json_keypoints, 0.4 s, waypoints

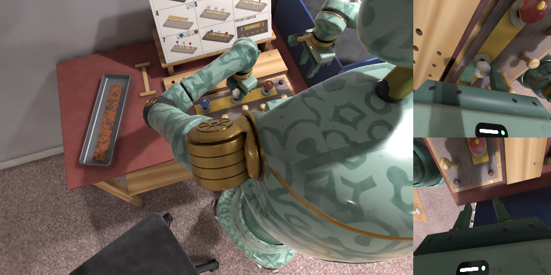R 384 -145 142, 0 0 -100, 100 6 0, 48. L 386 89 68, 1 1 -100, -89 -45 -1, 33. Base. Camera -84 284 865, 38 -6 -92, -22 -98 -3
{"right": {"points": [383.8, -145.1, 262.3, 350.3, -146.6, 142.2, 417.8, -142.8, 142.3]}, "left": {"points": [385.2, 88.1, 187.8, 362.2, 76.8, 67.5, 409.7, 100.9, 68.0]}, "base": [0.0, 0.0, 0.000]}

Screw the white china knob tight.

{"right": {"points": [383.9, -144.8, 262.2, 350.3, -146.4, 142.1, 417.8, -142.5, 142.2]}, "left": {"points": [386.0, 89.3, 187.3, 376.4, 93.5, 67.3, 394.6, 85.3, 67.2]}}
